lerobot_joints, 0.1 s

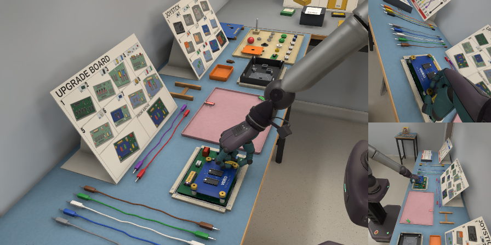R joints 21 14 36 125 28 10 -49, 446 141 30, -1 -1 -100, 82 57 -1, 11, tips 18 28 106, 17 65 108, 6 44 74, -10 40 66, -21 39 60. Torso joints 596. Base. Camera 276 859 693, 33 -75 -57, -92 -39 -3
{"j1.pos": 20.8, "j2.pos": 13.8, "j3.pos": 36.2, "j4.pos": 125.5, "j5.pos": 28.0, "j6.pos": 10.3, "j7.pos": -48.6, "grip.pos": 12, "thumb_x.pos": 17.9, "thumb_y.pos": 28.3, "thumb_z.pos": 106.4, "index_x.pos": 17.5, "index_y.pos": 65.2, "index_z.pos": 107.5, "middle_x.pos": 6.2, "middle_y.pos": 43.7, "middle_z.pos": 74.0, "ring_x.pos": -9.9, "ring_y.pos": 40.1, "ring_z.pos": 65.9, "little_x.pos": -21.0, "little_y.pos": 38.8, "little_z.pos": 59.7, "t1.pos": 595.6, "forward.pos": 0.0, "left.pos": 0.0, "turn_left.pos": 0.0}

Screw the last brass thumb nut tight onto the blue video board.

{"j1.pos": 36.2, "j2.pos": 22.1, "j3.pos": 49.4, "j4.pos": 120.4, "j5.pos": 29.1, "j6.pos": 21.7, "j7.pos": -73.9, "grip.pos": 8, "thumb_x.pos": 17.9, "thumb_y.pos": 32.3, "thumb_z.pos": 106.4, "index_x.pos": 18.5, "index_y.pos": 62.2, "index_z.pos": 107.5, "middle_x.pos": 6.6, "middle_y.pos": 44.0, "middle_z.pos": 74.4, "ring_x.pos": -10.0, "ring_y.pos": 40.2, "ring_z.pos": 65.6, "little_x.pos": -20.7, "little_y.pos": 38.8, "little_z.pos": 59.7, "t1.pos": 596.0, "forward.pos": 0.0, "left.pos": 0.0, "turn_left.pos": 0.0}
